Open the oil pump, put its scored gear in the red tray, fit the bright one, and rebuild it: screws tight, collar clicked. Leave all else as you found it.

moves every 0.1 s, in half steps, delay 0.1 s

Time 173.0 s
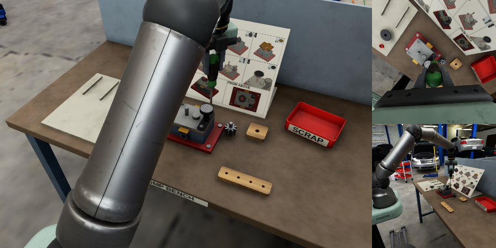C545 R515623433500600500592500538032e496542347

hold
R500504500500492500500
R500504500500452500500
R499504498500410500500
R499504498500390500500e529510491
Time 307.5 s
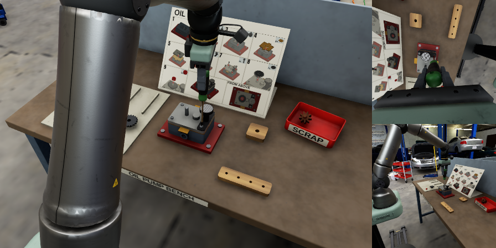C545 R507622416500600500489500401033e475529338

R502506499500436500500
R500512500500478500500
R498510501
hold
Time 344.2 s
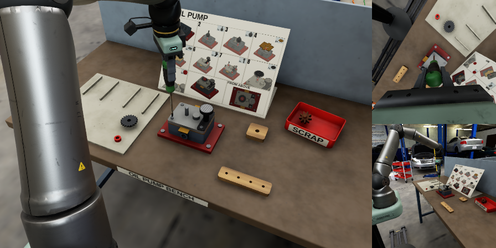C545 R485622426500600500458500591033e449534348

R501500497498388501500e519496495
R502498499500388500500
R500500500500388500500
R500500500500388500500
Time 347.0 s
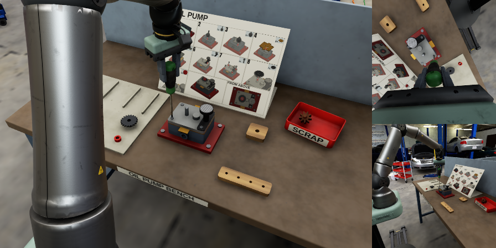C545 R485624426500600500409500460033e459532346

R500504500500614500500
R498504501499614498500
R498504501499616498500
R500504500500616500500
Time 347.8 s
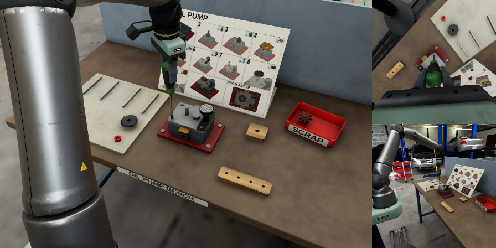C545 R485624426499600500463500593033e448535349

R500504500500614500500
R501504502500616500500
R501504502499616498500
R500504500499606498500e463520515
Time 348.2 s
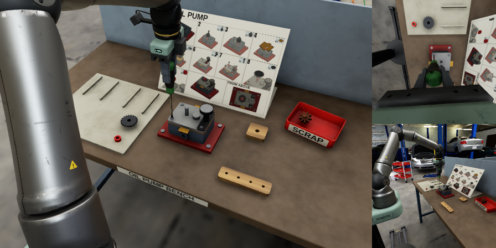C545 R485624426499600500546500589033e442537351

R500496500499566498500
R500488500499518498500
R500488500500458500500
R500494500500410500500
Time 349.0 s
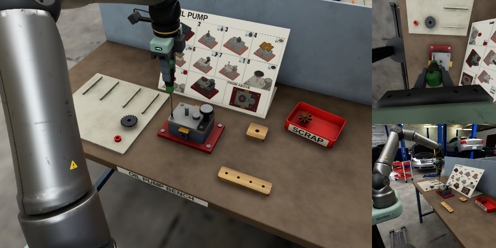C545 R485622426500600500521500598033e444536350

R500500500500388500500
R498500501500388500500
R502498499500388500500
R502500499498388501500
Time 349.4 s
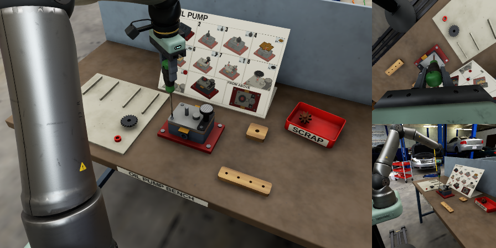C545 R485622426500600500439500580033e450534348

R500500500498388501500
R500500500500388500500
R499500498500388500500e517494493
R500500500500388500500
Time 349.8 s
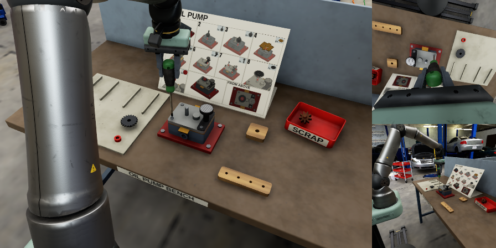C545 R485622426500600500400500506033e457532346

R501500502500388500500
R502500499500388500500
R500500500500388500500
R500500500500388500500
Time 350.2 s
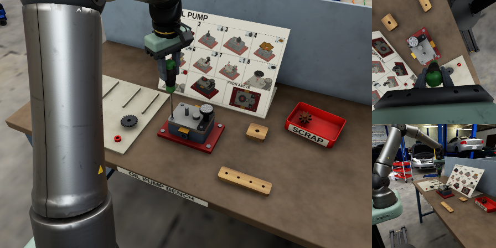C545 R485622426500600500430500429033e461531345

R500500500500388500500
R500500500500388500500e516500496
R500500500500388500500
R498500501500396500500
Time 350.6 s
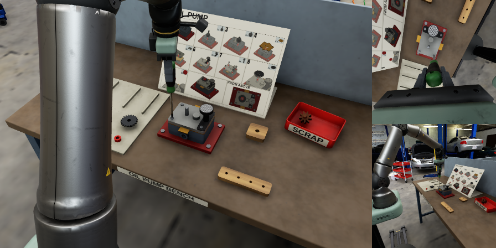C545 R485622426500600500508500400033e466531344

R500506500500436500500
R500512500500478500500
R500510500
R502504499500500500500
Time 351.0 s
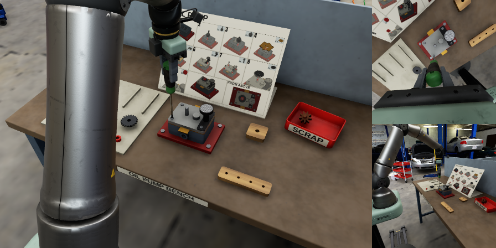C545 R485624426500600500555500417033e468531344

hold
hold
R500506500500548500500
R500506500500596500500
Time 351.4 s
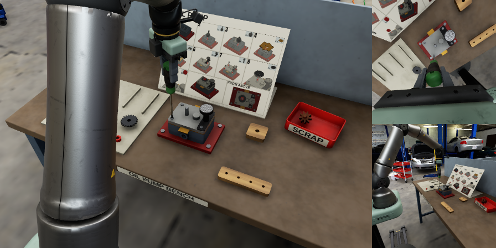C545 R485624426500600500555500417033e469531344

R500506500500614500500
R500506500500614500500e471502507
R500506500500614500500
R498506501499614498500
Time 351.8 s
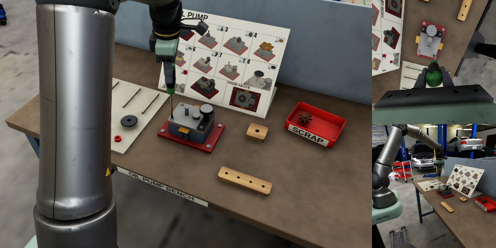C545 R485624426500600500481500402033e464531345

R500506500500614500500
R500506500500614500500
R500506500500616500500
R500506500500616500500
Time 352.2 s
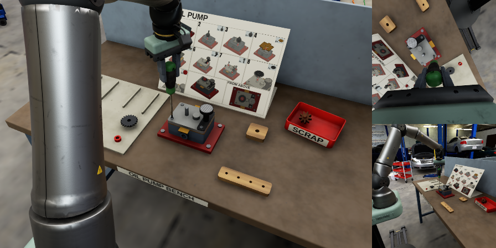C545 R485624426500600500414500449032e459532346

R500506500500614500500e469506510
R500506500499614498500
R498506501499614498500
R500506500500614500500
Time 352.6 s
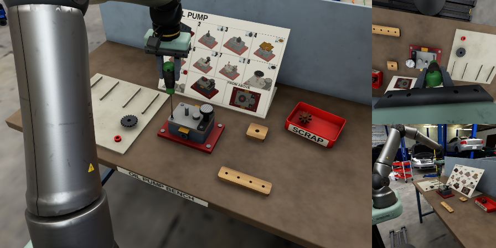C545 R485624426500600500405500532032e454533348

R501506502500616500500
R501506502499616498500
R500506500499614498500e464514512
R500506500501614497500
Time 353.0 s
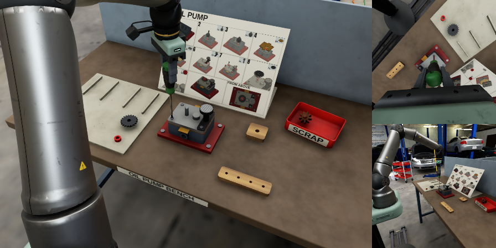C545 R485624426500600500473500596032e447535350

R500506500499614498500
R501506502500614500500
R500506500500614500500e461522515
R500504500499608498500
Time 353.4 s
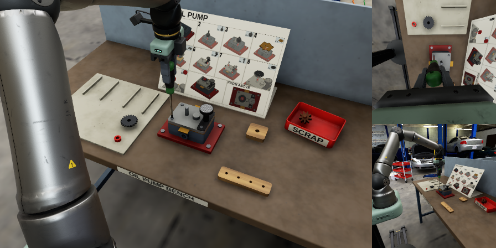C545 R485624426499600500545500589032e442538352

R498498501499568498500
R500490500499516498500
R500488500499458498500
R500494500500412500500
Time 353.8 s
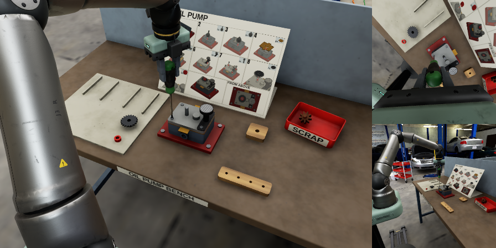C545 R485623426500600500582500557033e437540353

R500500500500392500500
R500500500500388500500
R500498500500388500500
R502498499500388500500
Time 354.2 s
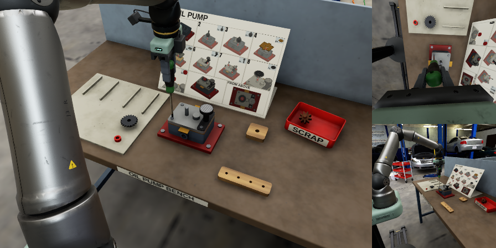C545 R485623426501600500520500598033e443536350

R499500498500388500500e525490492
R500500500498388501500
R500500500498388501500
R502500499500390500500
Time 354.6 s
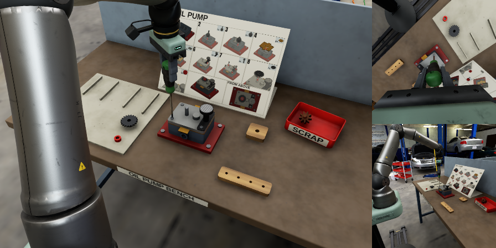C545 R485623426500600500439500579033e450534348

R499500498500388500500
R500498500500388500500
R501500502500388500500e519496495
R500500500500388500500
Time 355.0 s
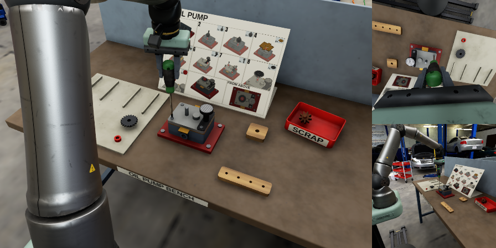C545 R485622426500600500400500506033e456532346

R500500500500388500500
R502500499500388500500
R500500500500388500500
R498500501500388500500
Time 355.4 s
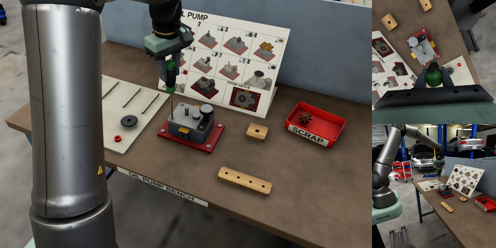C545 R485623426500600500430500429033e461531345

R500500500500388500500e516500496
R501500502500388500500
R498500501500388500500
R502500499500396500500
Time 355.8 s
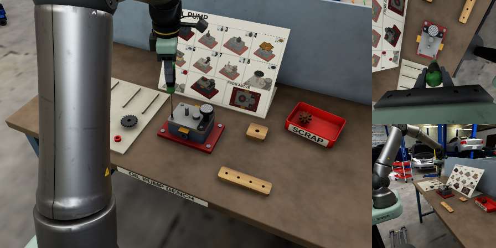C545 R485623426500600500508500400033e465531344

R502506499500436500500
R500512500500478500500
R498510501
hold
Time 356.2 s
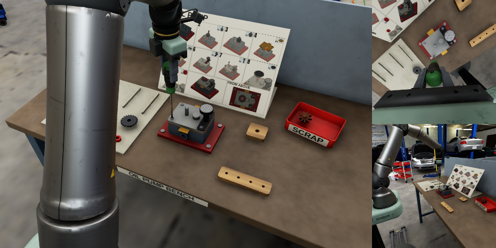C545 R485624426500600500555500417033e468531344

R500506500
hold
R500506500500508500500
R500506500500548500500
R500506500500592500500
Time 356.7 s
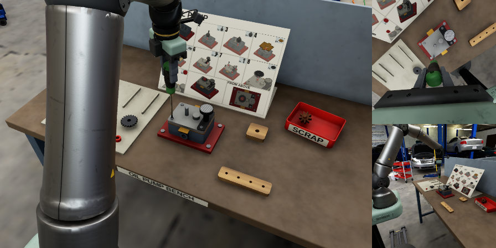C545 R485624426500600500542500409033e468532344

R500506500500610500500
R500506500500614500500e471502507
R500506500500614500500
R500506500499616498500
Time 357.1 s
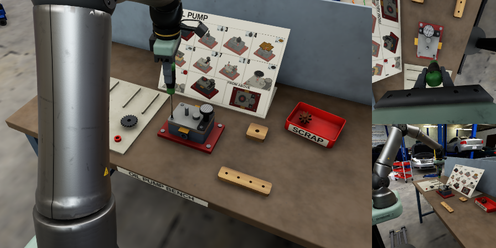C545 R485624426500600500471500404032e464532345

R500506500500616500500
R500506500500614500500
R500506500500614500500
R500506500500614500500
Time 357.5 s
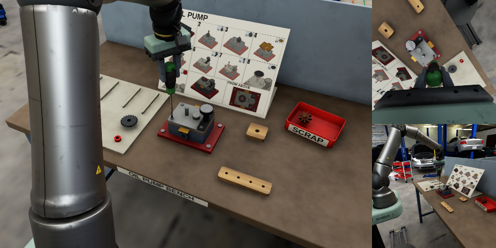C545 R485624426500600500409500459032e459532346

R500506500500614500500e467506509
R498506501499616498500
R498506501499616498500
R500506500500614500500
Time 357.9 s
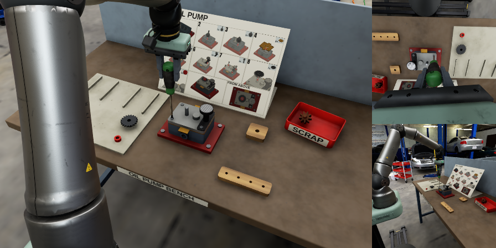C545 R485624426500600500410500543032e453533348

R500506500500614500500
R500506500499614498500
R500506500499614498500
R500506500500616500500e463516515
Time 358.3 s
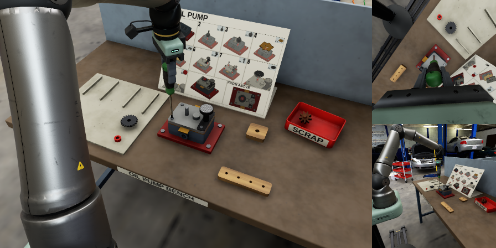C545 R485624426500600500472500596032e448535349

R500506500500616500500
R498506501499614498500
R500506500499614498500
R501504502500608500500
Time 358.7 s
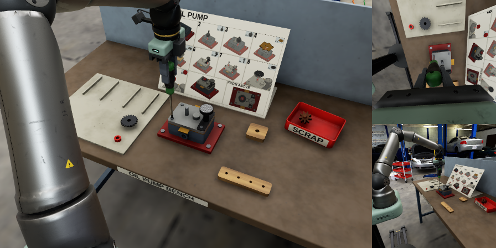C545 R485624426500600500555500584032e441538352

R500498500499568498500
R500490500499516498500
R500488500500458500500e508492493
R500494500500412500500e522486489
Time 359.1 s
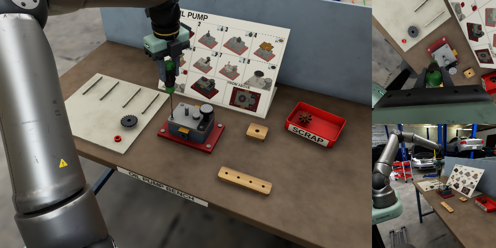C545 R485623426500600500574500567033e438539353

R500500500500392500500
R502498499500388500500
R502498499500388500500
R500500500500388500500
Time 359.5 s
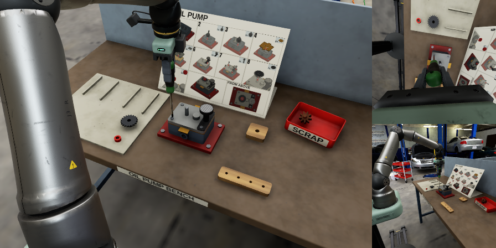C545 R485622426500600500510500600033e443537351

R499500498500388500500e525490492
R500500500500388500500
R500500500500388500500
R500500500500388500500
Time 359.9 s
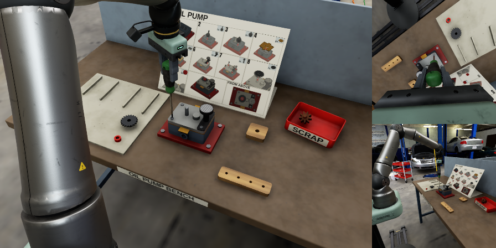C545 R485623426500600500431500573033e449534348

R500500500500388500500
R500500500499388498500
R502498499499388498500
R500500500500388500500e517498495
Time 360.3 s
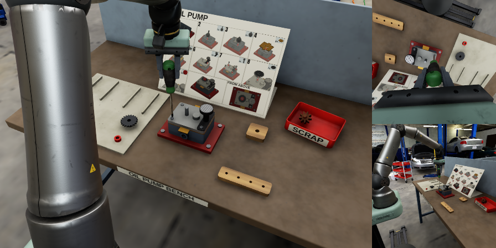C545 R485623426501600500401501485033e457532346

R500500500500388500500
R500500500500388500500
R502498499500388500500
R500500500500388500500
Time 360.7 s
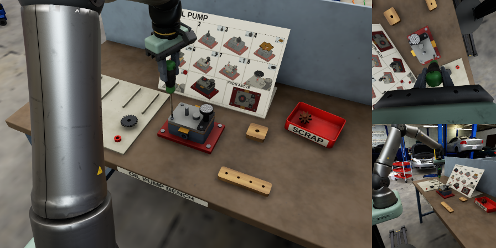C545 R485623426500600500438500422033e460532345

R498500501499388498500
R500500500499388498500
R501500502500388500500
R501502502500396500500e514500499
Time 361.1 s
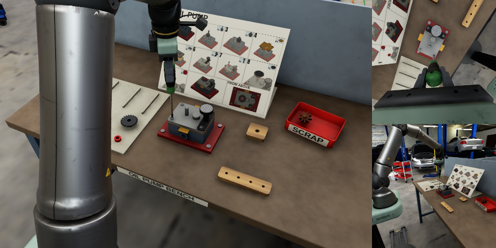C545 R485623426501600500519500402033e465531344

R500508500500436500500
R497512499500478500500
R500510500
hold
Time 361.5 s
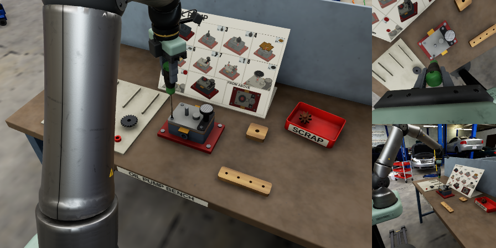C545 R485624426500600500555500417033e467531344

hold
R502506499500548500500
R502506499500596500500
R500506500500614500500
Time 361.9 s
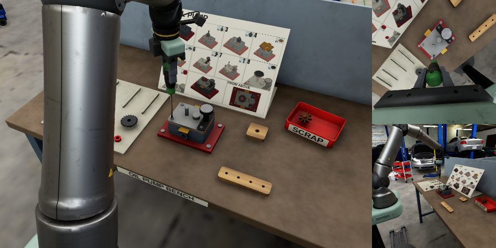C545 R485624426500600500534500406032e467531344

R500506500500614500500
R500506500500614500500
R500506500500614500500e471504509
R500506500500616500500
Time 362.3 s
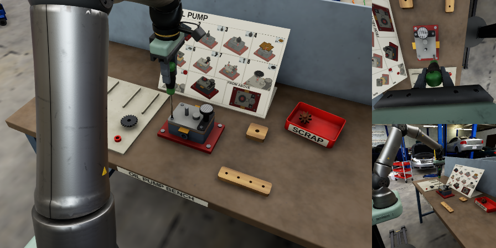C545 R485624426500600500451500413032e463532345

R498506501499616498500
R500506500500614500500
R500506500500614500500
R500506500500616500500
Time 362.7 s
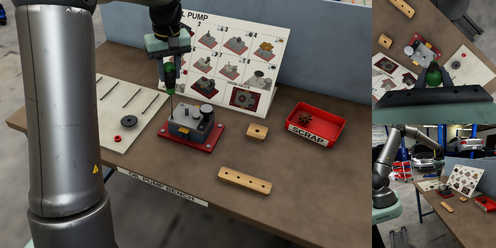C545 R485624426500600500402500480032e457532347

R500506500499616498500e468508511
R500506500499614498500
R500506500499614498500
R500506500500614500500
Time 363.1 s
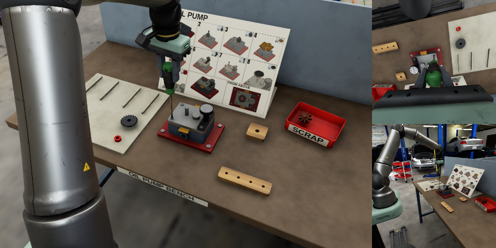C545 R485624426500600500421500561032e452534348

R500506500500614500500e466514511
R500506500499616498500
R498506501499616498500
R500506500499614498500
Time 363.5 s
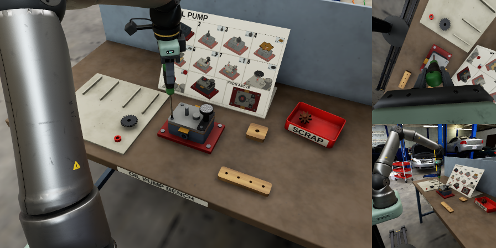C545 R485624426500600500494500600032e445536350

R501506502500614500500
R500506500499614498500e462522517
R500504500499606498500
R500498500499568498500
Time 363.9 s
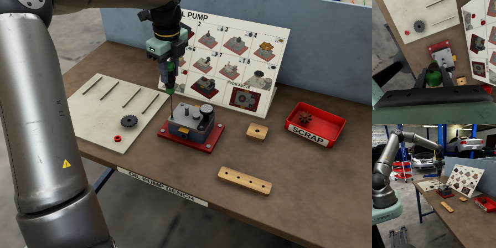C545 R485624426500600500571500571032e439540353

R500490500499518498500
R500488500500458500500
R500494500500410500500
R502498499500392500500
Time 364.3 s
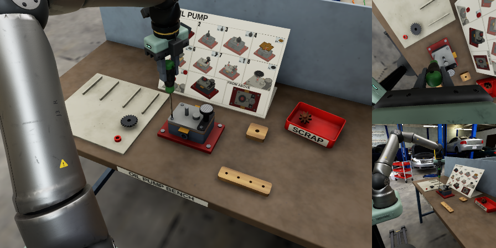C545 R485623426500600500559500581033e439539352

R500500500500390500500e528484489
R499500498500388500500
R500500500500388500500
R500498500500388500500
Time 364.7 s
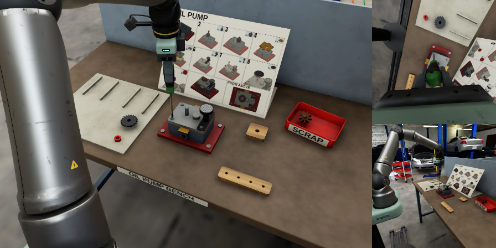C545 R485623426500600500478500598033e446535350

R500498500500388500500
R500500500500388500500e523494493
R500500500498388501500
R500500500498388501500
